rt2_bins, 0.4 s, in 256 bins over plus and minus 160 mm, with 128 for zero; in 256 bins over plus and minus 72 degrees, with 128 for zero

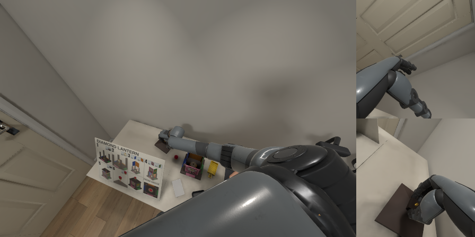R 572 -118 844, 2 1 -100, 86 51 2, 24, tips 17 26 123, 25 66 124, 6 66 124, -13 40 63. L 370 432 1447, 84 -53 5, -53 -81 25, 96, tips 17 13 122, 29 -106 123, 6 -107 125, -18 -107 121. Base. Head -23 51. Camera 120 -30 1666, 58 -25 -78, -40 -92 0

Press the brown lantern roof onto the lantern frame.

0 114 120 177 128 128 144 231 128 128 128 128 127 128 128 127 128 128 128 125 128 128 128 128 128 128 0 128 128 128 128 128 128 128 128 128 128 128 128 128 128 128 128 128
